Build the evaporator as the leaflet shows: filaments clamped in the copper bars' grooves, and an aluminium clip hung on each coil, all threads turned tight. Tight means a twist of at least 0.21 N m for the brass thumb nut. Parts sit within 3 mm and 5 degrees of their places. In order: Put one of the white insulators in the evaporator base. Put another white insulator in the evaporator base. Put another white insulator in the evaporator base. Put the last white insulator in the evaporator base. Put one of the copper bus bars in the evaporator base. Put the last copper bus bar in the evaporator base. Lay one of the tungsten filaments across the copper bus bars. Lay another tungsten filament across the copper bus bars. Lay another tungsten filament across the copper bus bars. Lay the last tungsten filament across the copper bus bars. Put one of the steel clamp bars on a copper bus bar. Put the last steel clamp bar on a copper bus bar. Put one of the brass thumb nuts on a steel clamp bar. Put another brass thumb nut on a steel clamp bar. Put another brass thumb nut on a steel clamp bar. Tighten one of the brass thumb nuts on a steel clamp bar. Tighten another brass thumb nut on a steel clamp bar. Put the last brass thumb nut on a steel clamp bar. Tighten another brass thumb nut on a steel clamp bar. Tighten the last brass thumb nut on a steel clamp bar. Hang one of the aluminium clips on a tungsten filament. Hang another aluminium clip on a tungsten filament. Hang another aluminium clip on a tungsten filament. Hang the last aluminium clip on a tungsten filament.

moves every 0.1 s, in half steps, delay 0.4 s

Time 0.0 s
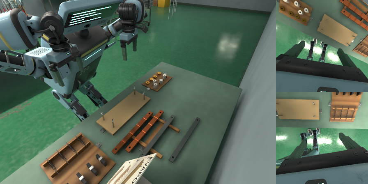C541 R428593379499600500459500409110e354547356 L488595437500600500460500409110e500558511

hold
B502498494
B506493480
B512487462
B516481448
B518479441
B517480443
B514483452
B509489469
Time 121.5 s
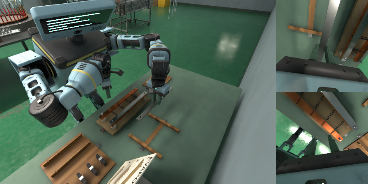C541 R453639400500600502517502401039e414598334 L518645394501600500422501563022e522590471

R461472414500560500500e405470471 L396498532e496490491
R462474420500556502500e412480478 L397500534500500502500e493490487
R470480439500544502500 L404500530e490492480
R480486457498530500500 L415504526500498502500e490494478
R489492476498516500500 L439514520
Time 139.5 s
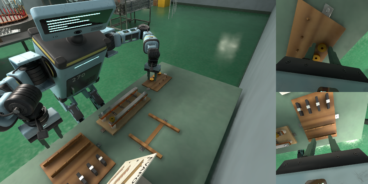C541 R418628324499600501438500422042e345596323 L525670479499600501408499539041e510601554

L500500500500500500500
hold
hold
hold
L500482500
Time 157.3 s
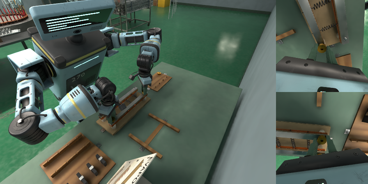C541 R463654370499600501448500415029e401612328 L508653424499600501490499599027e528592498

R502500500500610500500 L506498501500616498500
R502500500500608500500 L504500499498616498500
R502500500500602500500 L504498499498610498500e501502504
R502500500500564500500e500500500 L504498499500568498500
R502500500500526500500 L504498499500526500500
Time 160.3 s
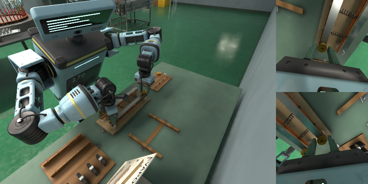C541 R464655370500600501560501420038e400610327 L508653424500600501407500537038e527590499

R500500500500386500500 L500500500500384500500e497488496
R500502500500384500500e500494498 L498502500500384502500
R500500500500384500500 L500498500500384500500
R500498500500394500487 L500498500500394500487
R500502500500434500500 L500502500500434500500
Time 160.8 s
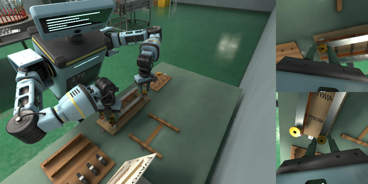C541 R464654370500600501600500503038e400609327 L508653424500600501416500445038e527589498

R500500500500474500500 L500500500500476500500
hold
R500500500500508500500 L500500502500508500500
R500500500500548500500 L500500502500548500500
R500500500500592500500e500498500 L500500502500590500500e500502500
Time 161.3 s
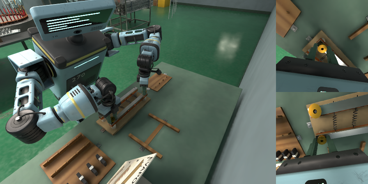C541 R464655370499600501557499582030e400608327 L508653424500600500494500400028e527588498

R500500500500612500500 L500500502500612500500
R502500502500614500500 L500500502500616500500
R502500502500616500500 L500500502500618500500e502506502
R502500502500616500500 L500500502500618500500
R502500502500616500500 L500500502500618500500e502502502
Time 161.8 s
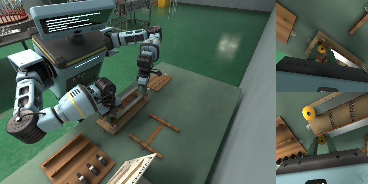C541 R464655370499600501586500551029e400608327 L508653424500600501454500411028e527588498

R502500502500616500500e502502500 L500500502500616500500
R502500502500616500500 L500500502500616500500
R502500502500616500500 L502500502500616500500e502502500
R504500501500616500500 L502500502500616500500
R504500501500616500500e502502502 L502500502500616500500
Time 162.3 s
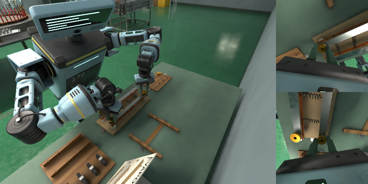C541 R464655370499600501586501449029e400610327 L508654424500600500400500499028e527590498

R504500499500616500500 L502500502500614500500
R504500499500614500500 L502500502500614498500
R504500499498616498500 L502500502500616498500e500500498
R504500499498616498500 L502500502500616500500
R504500499500616500500e500502500 L502500502500616500500
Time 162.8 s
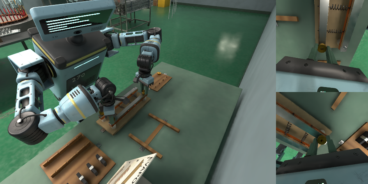C541 R463655370499600501507501400029e401611327 L508654424499600501443499582028e528591498

R504500499500616500500 L502500502500616500500
R504500499498616498500 L502500502500614500500e500500502
R502500498498616498500 L502500502500616500500
R502500498500614500500 L502500502500616500500
R502500500500606500500e500502500 L502500502500606500500
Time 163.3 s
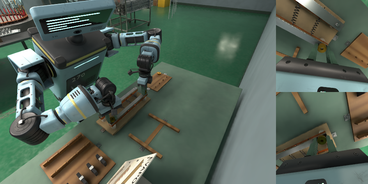C541 R464655370499600501416500446029e401612328 L508654424499600501544500590028e528593498

R502500500500568500500 L502500502500566500500
R502500500500526500500 L502498502500526500500
hold
hold
R502500498500500500510 L502498502500498500510
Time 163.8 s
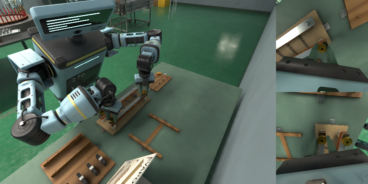C541 R464655370499600501411499546029e401614328 L508654424500600501600500507028e528594498

R502500498500500500509
R500500500
hold
R500500500500492500500 L500500498500492500500
R500500500500452500500 L500502500500454500500e500494500
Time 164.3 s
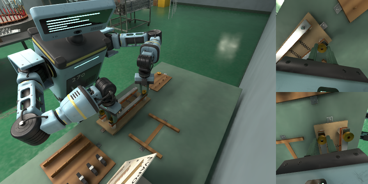C541 R464655370499600502417498556039e401614328 L508654424500600501600500495038e528595499

R500500500500410500500 L500502500500412500500
R498500500500390500500e500490500 L500500500500390500500e500492500
R500498500500386498500 L500498498500386500500
R500500500500386498500 L500500500500384500500
R500502500500386500500 L498502502502386500500e500498498
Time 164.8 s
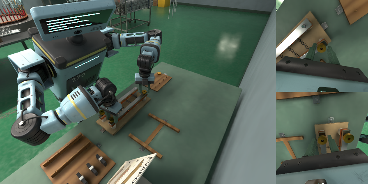C541 R464655370499600502410499543038e401614328 L508654424499600501600500510038e528594499

R502500500500386500500 L500500500502386500500
R500500500500386500500e500492500 L500500498500386500500e502490498
R500500500500386500500 L500500500500386500500
R500498500500386500500 L500498500500386500500
R500500500500386500500e500492498 L500500500500386500500e500494500
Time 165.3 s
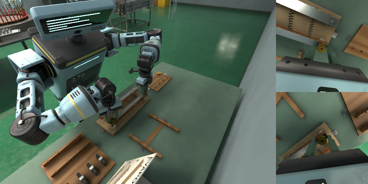C541 R464655370500600501423500436038e401612328 L508654424500600501532499595038e528593498

R500500500500388500500 L500500500500388500500
R500500500500388500500 L500500500500388500500
R500500500500386500500 L500500500502386500500e500492498
R500500500500384500500 L500500500502384500500
R500500500500386500500e500488498 L498500500500386500500e500490500
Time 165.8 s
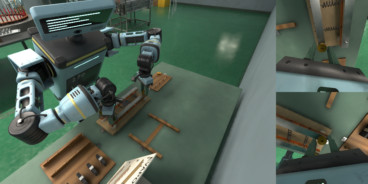C541 R464655370500600501518501402038e400610327 L508654424500600500433499574038e528591499

R500500500500388500500 L500500500500386500500
R500498500500386500500 L500500500500386500500
R500500500500386500500 L500500500500388500500e500494500
R500500500500386500500 L500500500500386500500
R500500500500386500500 L500500500500386500500e498488498
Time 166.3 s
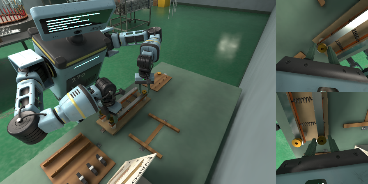C541 R464655370499600501595501468038e400609327 L508654424500600501402500478038e527589498

R500504500502386500500 L498502500500386500500
R500500500502386500500e500492498 L500498500500386500500
R500498500500386498500 L500498500500386500500
R500498500500384498500 L500500500500384500500e498488498
R500500500500394500487 L500500500500394500488
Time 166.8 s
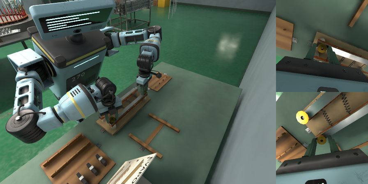C541 R464655370499600501575500566038e400609327 L508654424500600501470501404038e527588498

R500500500500434500500 L500500500500434500500
R500500500
R500500500500496500500 L500500500500496500500
hold
hold
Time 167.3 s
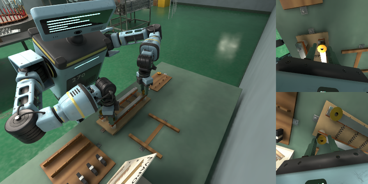C541 R464655370500600501485499599031e400607327 L508653424500600501564501423028e527586498

R500500500500548500500 L500500500500548500500
R500500500500594500500e500496500 L500500500500594500500e502504502
R500500500500612500500 L500500500500612500500
R500500500500614500500 L500500502500614500500
R500500500500614500500 L500500502500614500500e500504500
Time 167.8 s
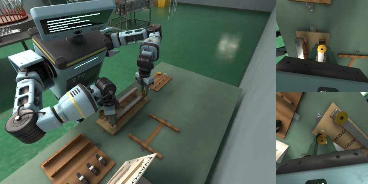C541 R464655370500600501484499599029e400608327 L508653424500600501565501424028e527587498

R500500500500614500500 L500500502500614500500
R500500500500614500500 L500500502500614500500
R500500502500614500500e500502502 L500500502500614500500e500506502
R502500502500614500500 L500500502500614500500
R502500502500614500500 L502500502500614500500
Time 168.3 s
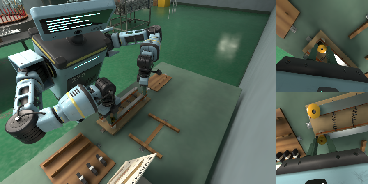C541 R464655370500600501570499571029e400608327 L508654424500600501478501403028e527588498

R502500502500612500500e502500500 L502500502500612500500e500502500
R502500502500612500500 L502500502500612500500
R502500502500614500500 L503500504500614500500
R502500502500616500500 L503500504500616500500e500502498
R504500501500614500500 L503500504502614498500
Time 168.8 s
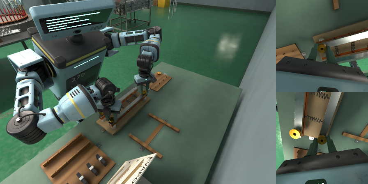C541 R464655370500600501593501464029e400609327 L508654424500600500402500482028e527590498

R504500501500612500500 L503500504502612498500
R504500499500614498500e500504500 L503500504500612500500e500504502
R504500499500616498500 L504500501500614500500
R504500499500614498500 L504500501500614498500
R504500499500614500500 L504500501500614498500e500502500
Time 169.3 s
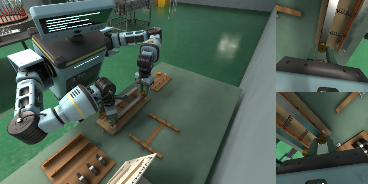C541 R463655370499600501515501401029e401611328 L508654424500600501436499577028e528592498

R504500499500616500500 L504500501500616500500
R502500500500616500500e500502500 L504500501500616500500
R502500500498614500500 L504500501500612498500e500500500
R502502500498614500500 L504500501500614498500
R502500500500614498500 L504500501500614498500
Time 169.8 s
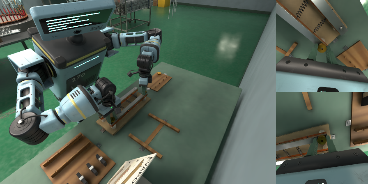C541 R464655370499600501421500439029e401613328 L508654424500600500536500593028e528593499

R502500500500606498500 L504500501500606498500e500502502
R502500500500566500500 L504500501500566500500
R502500500500524500500 L504500501500524500500
hold
hold
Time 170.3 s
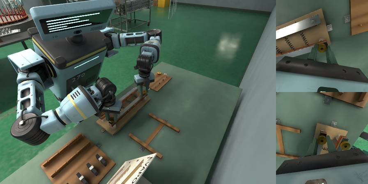C541 R464655370499600501408499538029e401614328 L508654424500600501599500515028e528594499

L500500500500500500500
hold
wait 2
R502500500500500500510 L502500500500500500510
R502500500500500500509
hold
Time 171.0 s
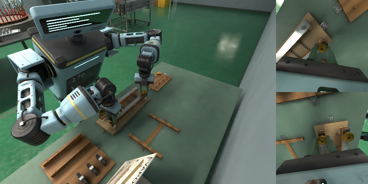C541 R464655370499600501417499556029e401614328 L508654424499600500600501495028e528594499

hold
R500500500500496500500 L498500500500496500500
R500500500500466500500 L500500500500464500500
R500500500500428500500 L500500502500426500500
R500500502500404500500 L500500502500404500500e500496502
R500500502500394500500e500490498 L500500500502394500500
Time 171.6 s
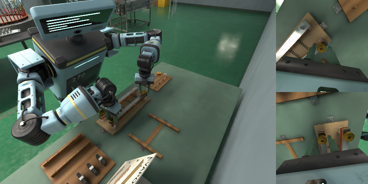C541 R464655370499600501417499556038e401614328 L508654424499600501600501495038e528594499

R500500500500388500500 L500500500502388500500
R500498498500386498500 L502498498500386498500
R498506500500386500500 L500506502500386500500
R500500500500384500500e500490498 L500498500500384500500
R500500500500386502500 L500500500500386500500
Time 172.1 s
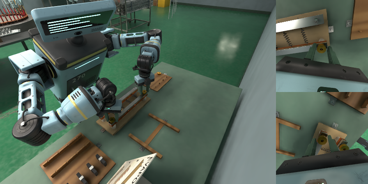C541 R464655370499600501400499494038e401614328 L508654424499600501582500557038e528593499

R500500500500386500500 L500500500500386500500e500494500
R502498500500386500500e500492498 L500500500500386500500
R500498500500386500500 L500498500500386500500
R500498500500386500500 L500498498500388500500
R498504500500386500500 L498504500500386502500e500500502
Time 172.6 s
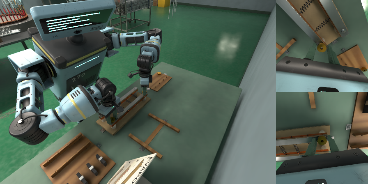C541 R464655370499600501466500406038e401612327 L508654424500600501480499598038e528593499

R502500500500386500500 L500500500500386500500
R500500500500386500500e500490500 L500500502500386500500e498490500
R500500500500386500500 L500500500500386500500
R500498500500388500500 L500498500500386500500
R500500500500386500500 L500500500500384502500e498494498
